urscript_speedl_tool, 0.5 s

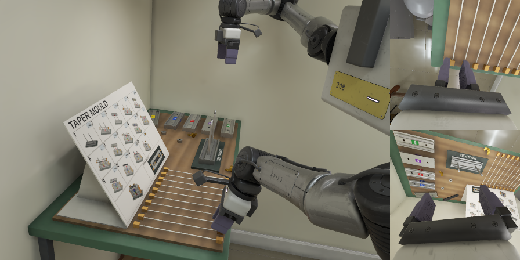R 128 171 1117, 0 100 0, 20 0 -98, 94. L 101 474 586, -33 94 6, 17 0 99, 23. Base. Camera 542, 3 38 92, 100 -8 0

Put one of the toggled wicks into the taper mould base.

speedl(in_tool([0.000, 0.000, 0.000, 0.00, 0.00, 0.00]), a=5) # right
rq_move(0) # right
speedl(in_tool([-0.026, -0.006, 0.074, 0.01, 0.00, 0.00]), a=5) # left
rq_move(238) # left
set_base([0.000, 0.000, 0.000])
